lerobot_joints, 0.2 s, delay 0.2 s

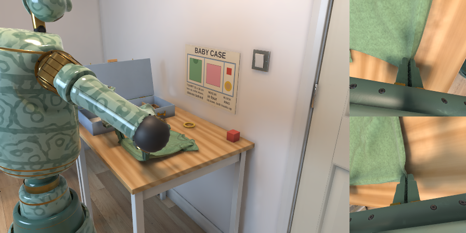R joints 54 62 -80 130 -147 73 50, 358 -186 43, 15 30 -94, 1 -95 -30, 3. L joints 55 26 -81 121 76 -112 33, 358 40 41, 19 -12 -97, -98 1 -19, 3. Torso joints 299. Base. Camera -121 -1056 592, 54 76 -36, 81 -58 0
{"right_j1.pos": 54.4, "right_j2.pos": 61.6, "right_j3.pos": -79.7, "right_j4.pos": 129.7, "right_j5.pos": -147.1, "right_j6.pos": 72.7, "right_j7.pos": 50.1, "right_grip.pos": 3, "left_j1.pos": 54.6, "left_j2.pos": 25.8, "left_j3.pos": -81.1, "left_j4.pos": 120.8, "left_j5.pos": 75.8, "left_j6.pos": -112.3, "left_j7.pos": 32.9, "left_grip.pos": 3, "t1.pos": 299.0, "forward.pos": 0.0, "left.pos": 0.0, "turn_left.pos": 0.0}

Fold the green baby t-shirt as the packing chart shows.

{"right_j1.pos": 51.6, "right_j2.pos": 62.0, "right_j3.pos": -81.0, "right_j4.pos": 131.8, "right_j5.pos": -151.6, "right_j6.pos": 72.8, "right_j7.pos": 52.8, "right_grip.pos": 0, "left_j1.pos": 52.9, "left_j2.pos": 25.6, "left_j3.pos": -83.2, "left_j4.pos": 122.2, "left_j5.pos": 74.7, "left_j6.pos": -113.4, "left_j7.pos": 35.7, "left_grip.pos": 0, "t1.pos": 299.0, "forward.pos": -0.1, "left.pos": 0.0, "turn_left.pos": 0.0}
